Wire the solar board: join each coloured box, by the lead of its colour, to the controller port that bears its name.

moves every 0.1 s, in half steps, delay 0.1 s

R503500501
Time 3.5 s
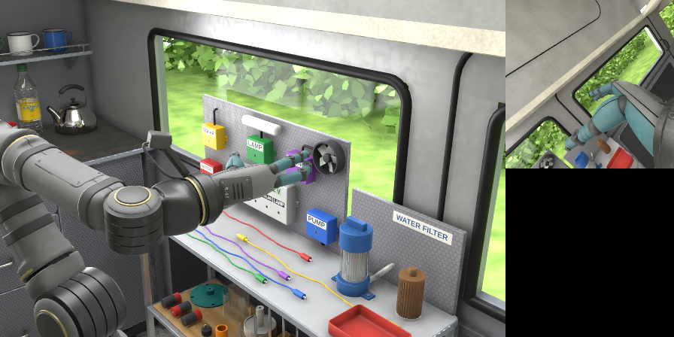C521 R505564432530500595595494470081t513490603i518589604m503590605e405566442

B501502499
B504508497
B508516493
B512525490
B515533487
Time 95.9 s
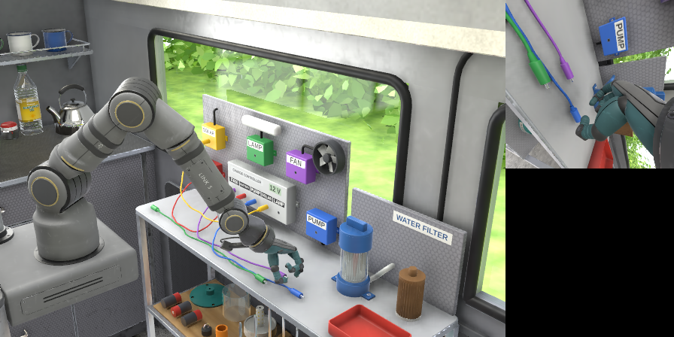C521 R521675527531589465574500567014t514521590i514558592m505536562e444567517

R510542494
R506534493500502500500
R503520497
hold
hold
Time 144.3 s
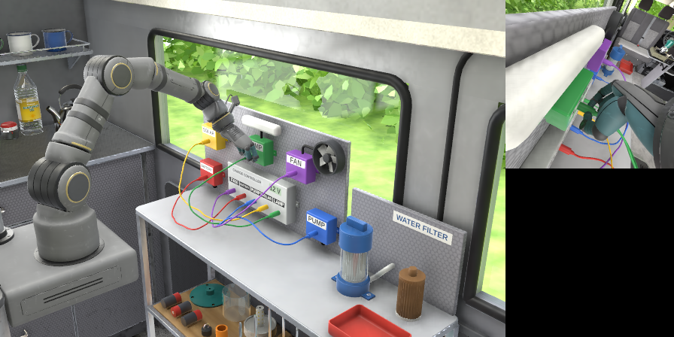C521 R497635618525590535559514420001t513529590i515549591m506537553e420563566

R497498499
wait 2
Rt501512494i502487493
Rt499500500i500499500
Rt500499500i499500500
Rt500498499i499501499
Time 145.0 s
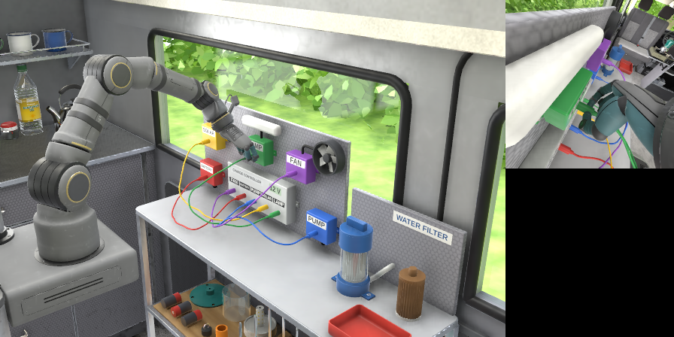C521 R497635618525590535559514420002t514528590i516549592m506537553e420563565

Rt500498499i500501499
Rt500498500i500502499
Rt500494501i499507499m500499504
Rt500495501i499508499m500499506
Ri499505500m500499507
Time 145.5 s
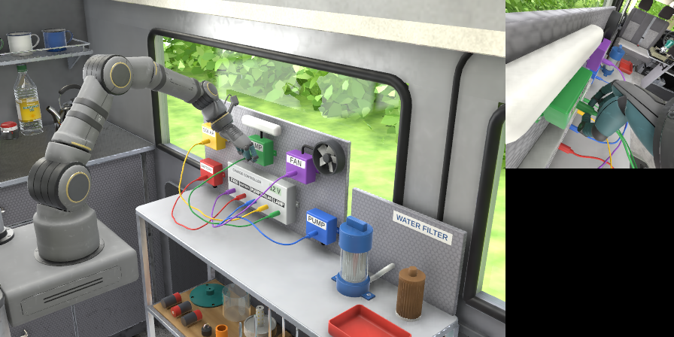C521 R497635618525590535559514420008t514525590i515554592m506537553e419563565

Ri500501500m500500505
Rm500500504
Ri500499500
R499494498
R496484495
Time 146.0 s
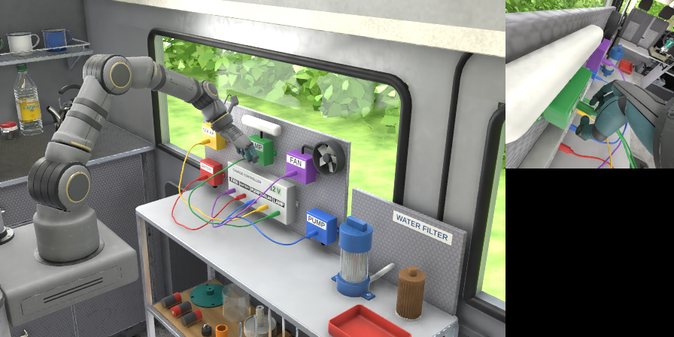C521 R497635618525590535559514420013t514521590i514558591m506536562e419563565

R484470487
R468460474
R446456454
R422458436
R406466423
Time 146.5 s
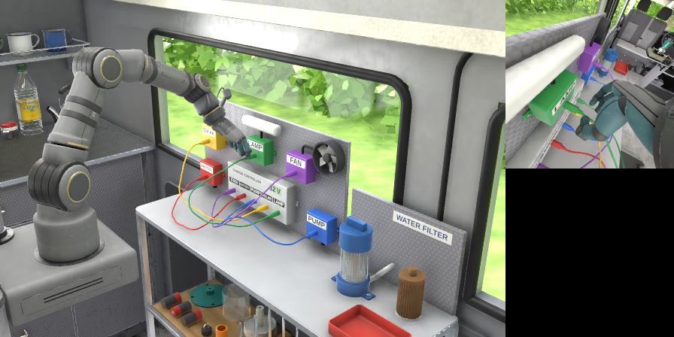C521 R490628613526590535559514420013t514521590i514558591m506536562e416558560

R395474416
R400482419
R409486426
R427488438
R443492451
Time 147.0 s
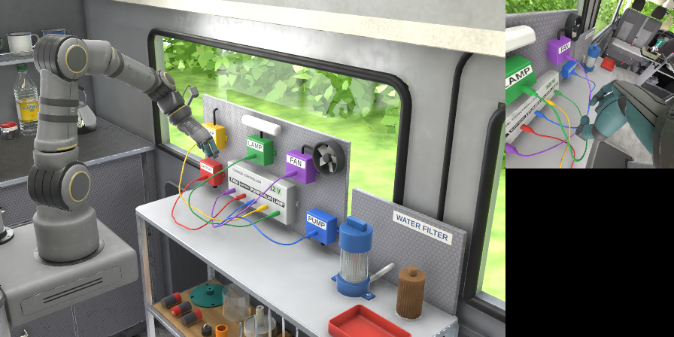C521 R470623597526590535559514421013t514521590i514558591m506536562e404548540

R464494467
R480498482
hold
hold
hold
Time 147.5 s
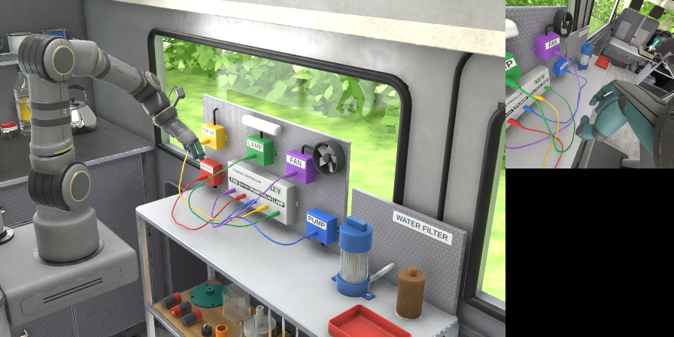C521 R463622591525590535559514420013t514521590i514558591m506536562e399547531

R503510518t500502500i500498500
R502522540499500498500t501504499i501496499
R504540567499498496500t500502500i500498500
R505552586496498495500t501505499i501496499m500500499
R510564597495498493500t500499501i500501501m500501500
R513572600495498493500
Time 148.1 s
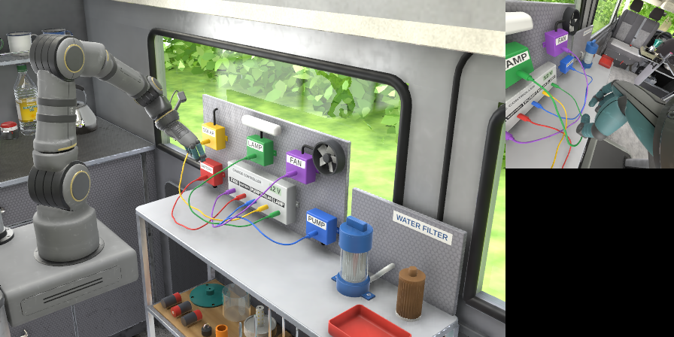C521 R464628600527590534559512420009t514524590i515555591m506536562e403549541

R522580596496496491500
R533586586496496489500t500499500e524560611
R553588561496496489500
R573588534496496489500
R592582505496498491500
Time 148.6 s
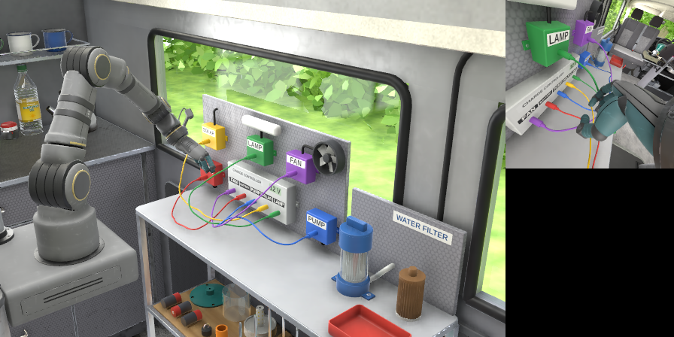C521 R469645620532590530561505421011t514523591i515556592m506537562e409559565

R602574486497498493500
R598562475
R587550471
R569536473501498497500
R552526480
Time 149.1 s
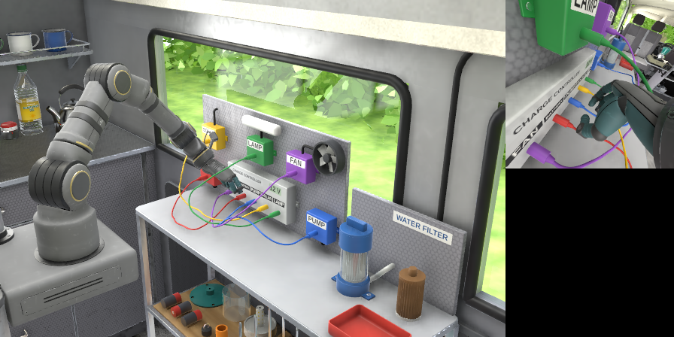C521 R488660619536589529562500422011t514523591i515556592m506537562e418570574

R532512488
hold
R505500496
hold
hold
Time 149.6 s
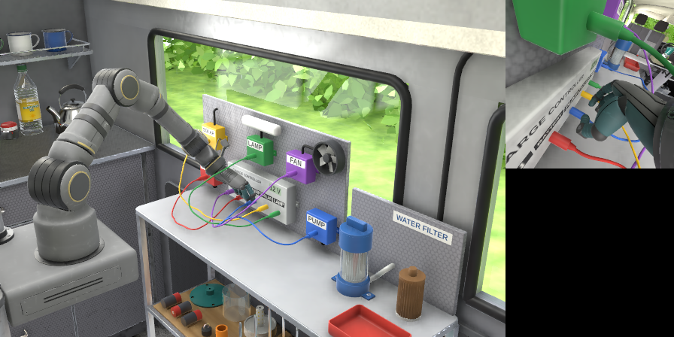C521 R495663616536588529563500422011t514523591i515556592m506537562e421573575

hold
hold
R501500497
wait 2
R503506501
R505516502
R508524505
R511528506
R509524507
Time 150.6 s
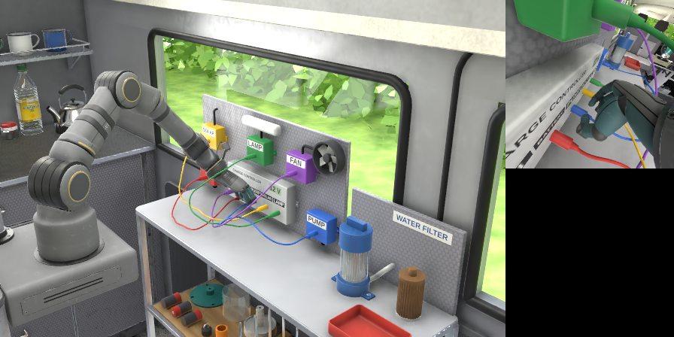C521 R496666617536588529563500422011t514523591i515556592m506537562e422575576

R508520505
hold
R503506501
hold
hold
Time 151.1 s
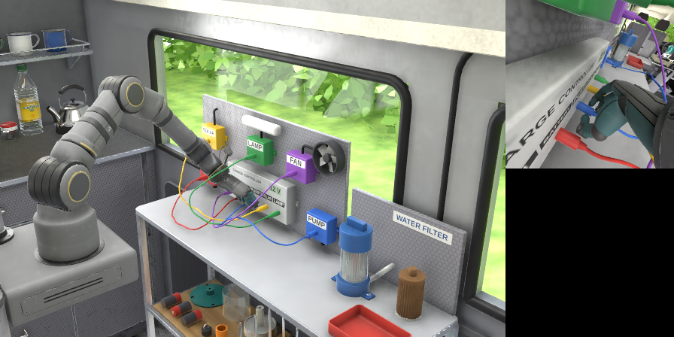C521 R497669618536588529563500422011t514523591i515556592m506537562e423578578

hold
R502498499t500503500i500497500
R502498499502502499500t500505500i500495500
Ri500495500
Ri500495500
Rt500498500i501495500
R502498499t501502498i501495497
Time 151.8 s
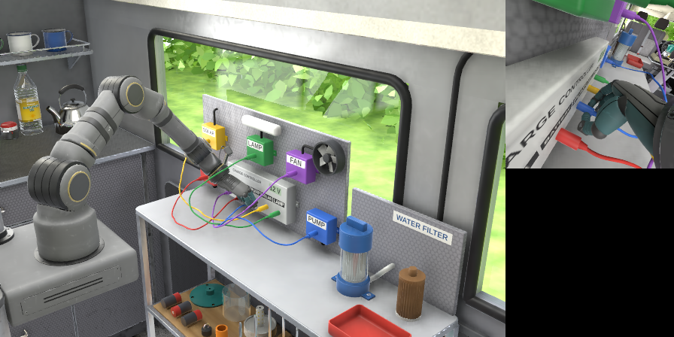C521 R497669618537588530562500422004t514527591i515551592m506537562e423578578

R504498500t501509495i502491494m500500497
R505498502t502514492i503488491
Ri502489493
Rt502514493i503487493m500500497
hold
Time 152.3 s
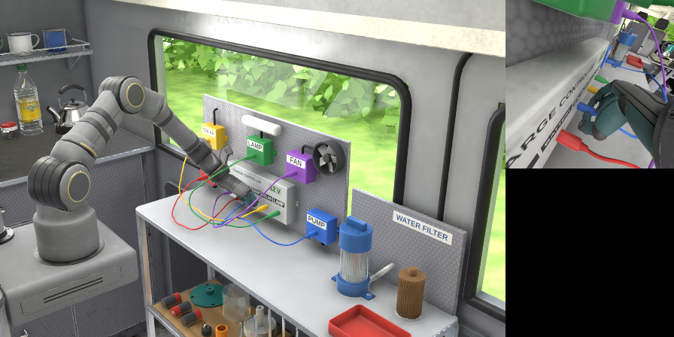C521 R497669618537588529562500422003t515528589i517549591m506537559e423578578

Rt502513494i501486492m500500497
R503498501
hold
Rt503519489i504482487m500500498
R500498500t504521487i505480485m500500498
R501498502t504522486i505479484m500500498
R504498505
R507498508m500501499
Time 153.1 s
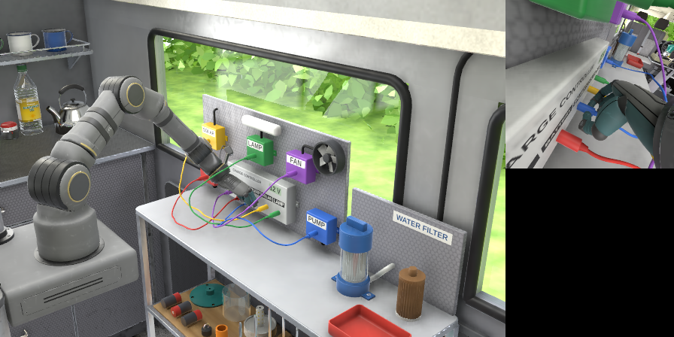C521 R497669618537588530562500422002t514529589i515549591m506537554e423578578

R513498510
R514498514
R515498516
R515498516500498500500
hold
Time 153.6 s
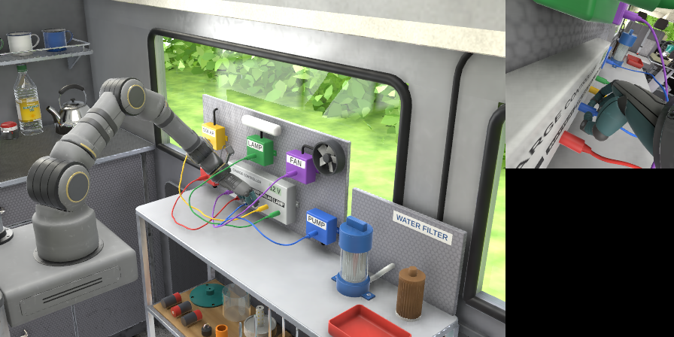C521 R498669618537588529562500421002t512529589i515549591m506538553e424579578

hold
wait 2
R505498507
R499498503
R495498498e487492501
R492498497
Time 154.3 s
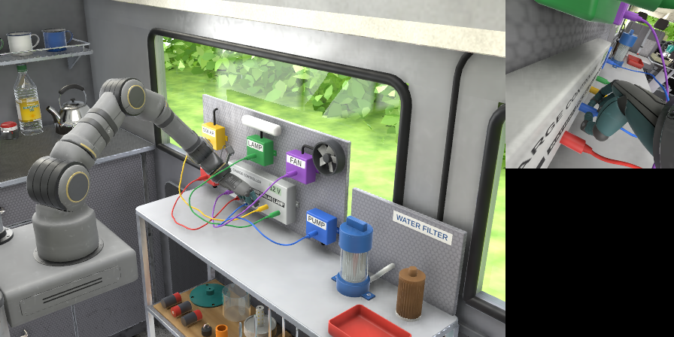C521 R498669619537588529562500421002t512530589i515549591m506538553e424579578

R492498497
hold
hold
hold
R498496501t501512494i502487493
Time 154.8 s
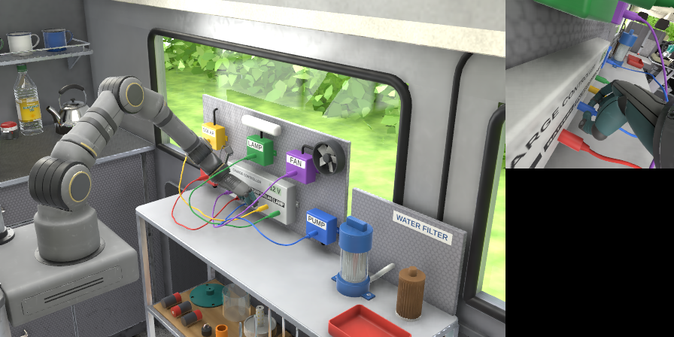C521 R497669618537588530562500422002t514529589i515549592m506538553e423578578

R501496502t499500500i500499500
Rt500499500i499500500
Rt500498500i498501499
Rt500498500i499501499
Rt500497500i500502499
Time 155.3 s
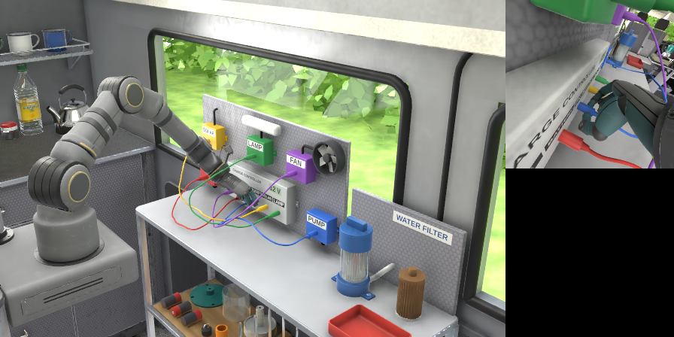C521 R497669618537588530562500422005t514527590i515551593m506538553e423578578

R499494498t500496500i500504499m500499503
R499488498i499504499m500498506
R496480495m500498506
R493476492i500501500m500500505
R489476489m500500504
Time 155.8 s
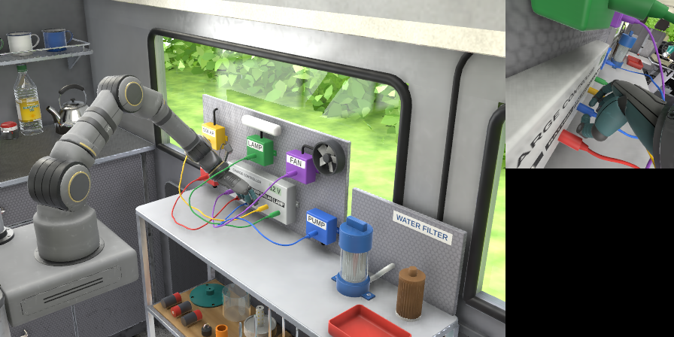C521 R497667618537588530563500422010t514523590i514556591m506536558e422577578

R489478487
R489482487
R491488488
hold
R499496496
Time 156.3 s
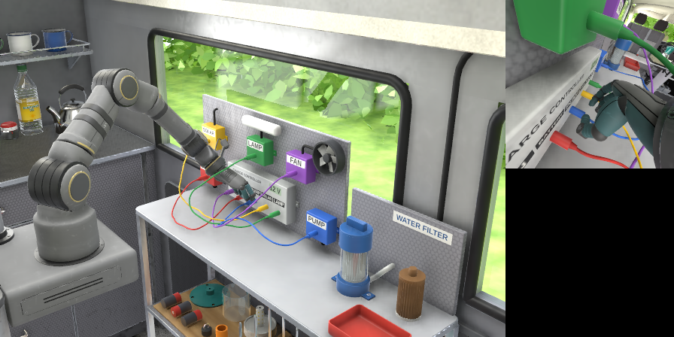C521 R495663616537588530563500422011t514523590i515556591m506536562e420573575

hold
hold
hold
R491494510t500496500i500503500
R480484525t499491501i499508500
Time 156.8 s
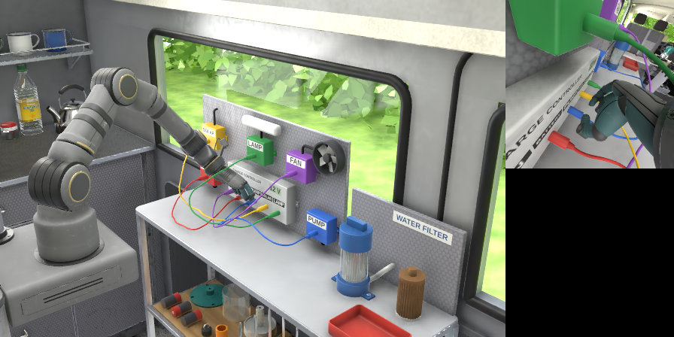C521 R494663616537588530562500422011t514523590i515556591m506536562e420572575

R463472542t499490502i499509500
R449460550t499494500i499506500
R432448546
R419438535
R410428511
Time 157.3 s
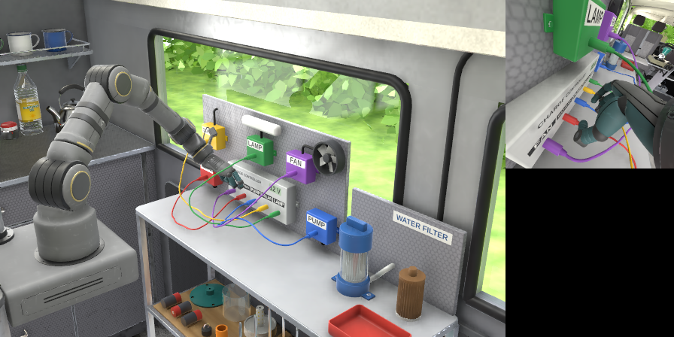C521 R484655625537588530563500422025t513514590i513565591m506536562e417571575

R410422490
R414420467498500501500
R419418456
R422418449
R426420447
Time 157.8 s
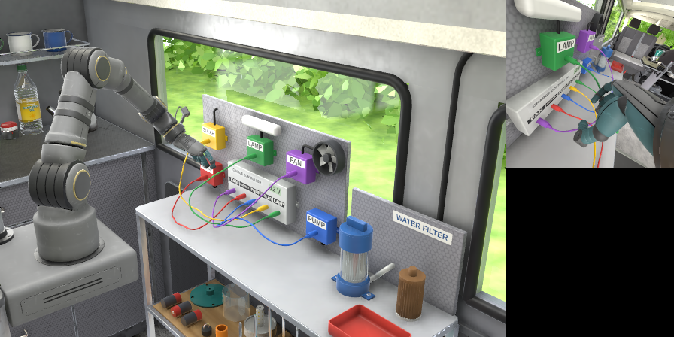C521 R466639621537588530563500422025t513514590i513565591m506536562e408559565

R433428449
R443436453
R457450461
R470462471
R483478483
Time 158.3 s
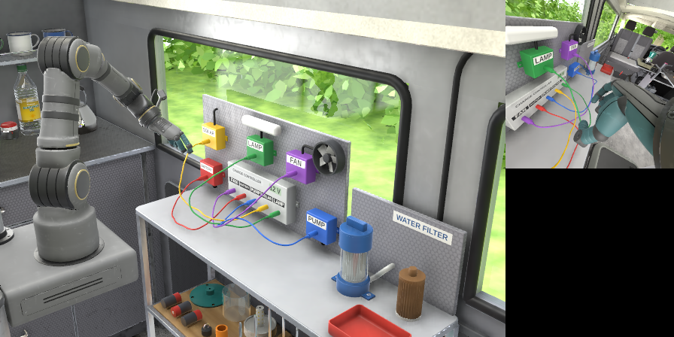C521 R453625611537588530563500422025t513514590i513565591m506536562e402551549

hold
R499498498500500500500
R502500499
hold
hold
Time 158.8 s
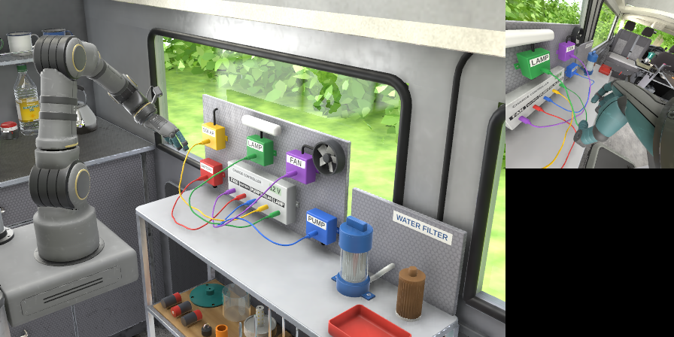C521 R451623610537588529563500422025t513514590i513565591m506536562e401550546

hold
hold
hold
hold
hold
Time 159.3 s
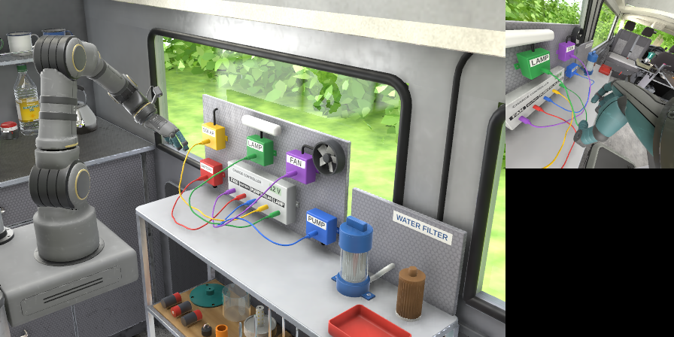C521 R451623610537588529563500422025t513514590i513565591m506536562e401550546

done
